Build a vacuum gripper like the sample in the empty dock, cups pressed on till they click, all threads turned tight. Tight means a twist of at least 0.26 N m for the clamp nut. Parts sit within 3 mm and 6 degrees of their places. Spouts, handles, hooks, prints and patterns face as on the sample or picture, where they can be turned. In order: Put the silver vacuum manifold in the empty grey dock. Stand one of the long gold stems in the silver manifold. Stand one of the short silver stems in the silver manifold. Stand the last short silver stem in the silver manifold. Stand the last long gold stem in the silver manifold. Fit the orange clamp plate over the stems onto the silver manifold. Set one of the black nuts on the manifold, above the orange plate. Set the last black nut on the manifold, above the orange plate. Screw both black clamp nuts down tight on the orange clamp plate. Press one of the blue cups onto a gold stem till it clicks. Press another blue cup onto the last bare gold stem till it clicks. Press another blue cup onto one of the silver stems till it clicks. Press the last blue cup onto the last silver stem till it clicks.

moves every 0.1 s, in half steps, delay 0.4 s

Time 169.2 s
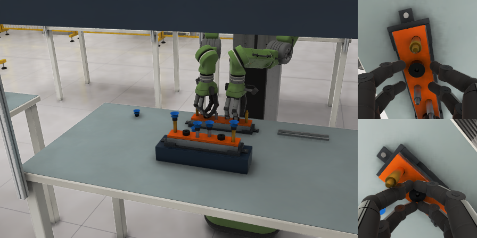C525 R530666623500600500590500543000t518489646i518502643m482506646r482493644e541614699 L559664614497600502449500414035t519525646i518475647m482474646r482525647e615612667

hold
hold
hold
Rt500503499m500497499
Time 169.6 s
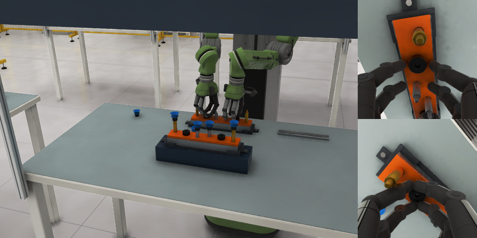C525 R530666623500600500590500543000t518488646i518501643m482506645r482493644e541614699 L557666615493600504452500412034t519525647i518475647m482475646r482525647e615613667

hold
Rr500503499
Rm500496499
hold
Ri500501501
hold
Rm500496499 Lt500499500r500499500
Lt500494500i500505500m500505500r500494500
Ri500501502 L500500500
Lt500494500i500505500m500505500r500494500
Lt500494500i500505500m500505500r500494500
Lt500499500i500501500m500505500r500494500
Lt500500499m500505500r500494500
Li500500499m500505500r500494500
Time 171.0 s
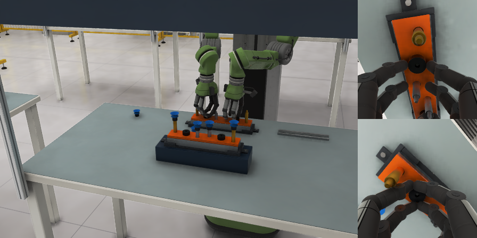C525 R530666623500600500590500543000t518489646i518501643m482506646r482493645e541614699 L557666615493600504452500412025t519520647i518478647m482479646r482520647e615613667

Lm500505500r500494499
Lm500505500r500494500
Lm500505500r500494500
Lm500505500r500498500
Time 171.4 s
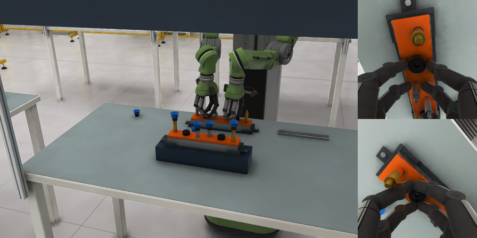C525 R530666623500600500590500543000t518489646i518501643m482506646r482493645e541614699 L557666615493600504452500412025t519519647i518479647m482484647r482513647e615613667

Lt500492498i500510497m500510496r500490495
Lt500480492i500528488m500526485r500473484
Lt500471485i500539478m500537474r500462472
Rr500504499 Lt500470483i500541476m500537473r500462471
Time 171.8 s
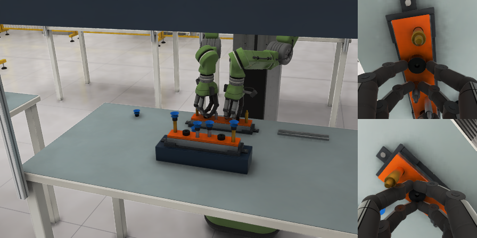C525 R530666623500600500590500543000t518489646i518501643m482506646r482493645e541614699 L557666615493600504452500412025t519520647i518478646m482489647r482508648e615613667

Lt501469482i500542474m500537471r500462469
Rm500496499 Lr500463470
hold
hold
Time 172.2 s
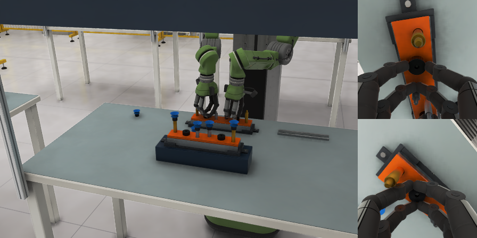C525 R530666623500600500590500543000t518489646i518501643m482506646r482493645e541614699 L557666615493600504452500412020t518517646i518481645m482494644r482503645e615613667

Rt500502499 Lm500515492r500484490
Lm500489502r500509501
Lm500486503r500512502
Lm500485503r500513503
Lt500470483m500484503r500515503
R501508502 Lm500485502r500514502
Lm500486501r500513501
Lm500487499r500513500
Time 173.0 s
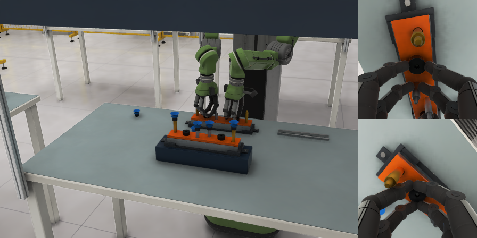C525 R530666623500600500590500543000t518488646i518501643m482506646r482493645e541614699 L557666615493600504452500413020t519517646i518481645m482485646r482511646e615613667

Rt500503499
hold
hold
hold
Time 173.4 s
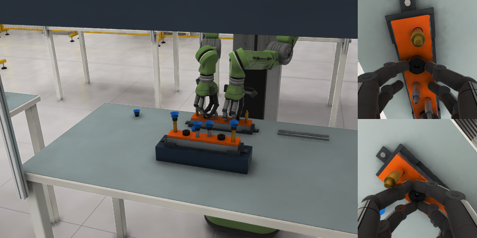C525 R530666623500600500590500543000t518488646i518501643m482506646r482493645e541614699 L557666615492600504452500413019t518517646i518481645m482468649r482527648e615613667

L502498504500512500500
L503498505500526500500
L503498505500532500500
L503498505500534500500
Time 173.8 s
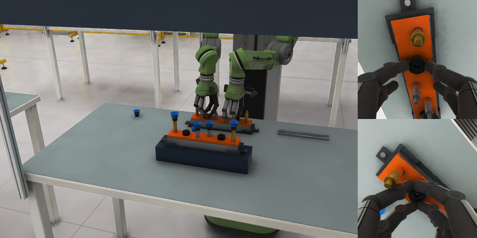C525 R530666623500600500590500543000t518489646i518501643m482506646r482493645e541614699 L557666615492600504452500413019t518517646i518481645m482461647r482534648e615613667

L504498505500534500500
L504498505500534500500
L504498505500534500500
L506498504500534500500
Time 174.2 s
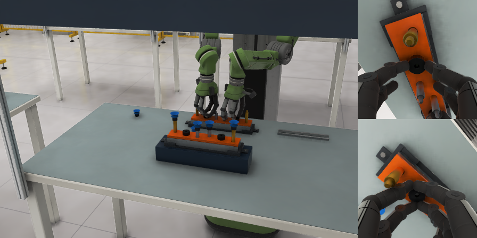C525 R530666623500600500590500543000t518489646i518501643m482506646r482493645e541614699 L557666615493600505436500423019t519516646i518481645m482461647r482534648e615613667

L506498504500534500500
L506498504500532500500
L506498504500526500500
L503498503500518500500m500491499r500513498
